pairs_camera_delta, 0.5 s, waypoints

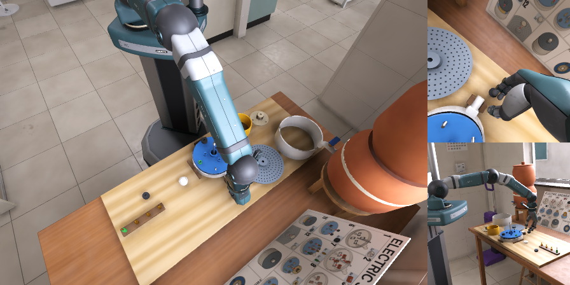R 62 153 711, -32 -3 95, 40 90 17, 24, tips 15 27 124, 24 66 126, 7 66 125. Base. Camera 748, 2 -52 -86

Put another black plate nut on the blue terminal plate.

position x=+2 y=+8 z=+5 grip=+1 thumb thumb_x=+0 thumb_y=+0 thumb_z=+0 index index_x=+0 index_y=+0 index_z=-1 middle middle_x=+0 middle_y=+0 middle_z=+0 | base forward=+0 left=+0 turn_left=+0.0
